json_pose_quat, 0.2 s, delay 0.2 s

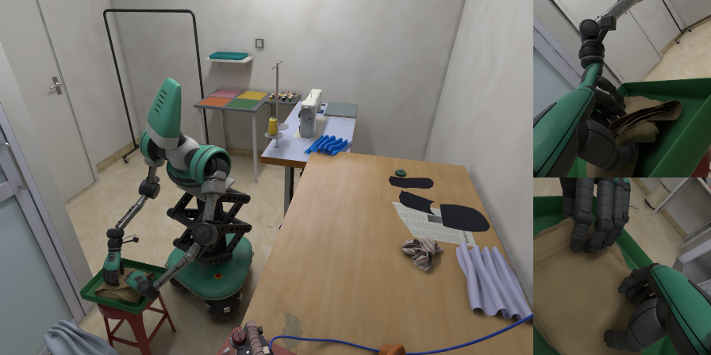R 530 -63 491, 3 3 -100, 76 65 4, 57, tips 15 11 124, 21 83 125, 4 83 125, -12 84 122, -27 86 109. L 493 58 509, -7 -51 -86, 10 85 -52, 36, tips 16 -22 124, 21 -73 125, 4 -73 125, -12 -73 122, -28 -76 109. Base. Camera 946 1230 1731, -66 -55 -51, -63 77 -1
{"right": {"position": [0.530, -0.063, 0.491], "rotation": [0.008, 0.418, 0.908, 0.019], "gripper": 0.057, "thumb": [0.015, 0.011, 0.124], "index": [0.021, 0.083, 0.125], "middle": [0.004, 0.083, 0.125], "ring": [-0.012, 0.084, 0.122], "little": [-0.027, 0.086, 0.109]}, "left": {"position": [0.493, 0.058, 0.509], "rotation": [0.021, -0.057, -0.962, 0.267], "gripper": 0.036, "thumb": [0.016, -0.022, 0.124], "index": [0.021, -0.073, 0.125], "middle": [0.004, -0.073, 0.125], "ring": [-0.012, -0.073, 0.122], "little": [-0.028, -0.076, 0.109]}, "base": [0.000, 0.000, 0.000]}

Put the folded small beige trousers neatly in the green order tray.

{"right": {"position": [0.530, -0.063, 0.490], "thumb": [0.014, 0.011, 0.124], "index": [0.021, 0.083, 0.126], "little": [-0.027, 0.085, 0.109]}, "left": {"position": [0.487, 0.078, 0.522], "rotation": [0.019, -0.057, -0.967, 0.248], "gripper": 0.037, "thumb": [0.016, -0.021, 0.124], "middle": [0.004, -0.074, 0.125], "ring": [-0.013, -0.073, 0.121]}}
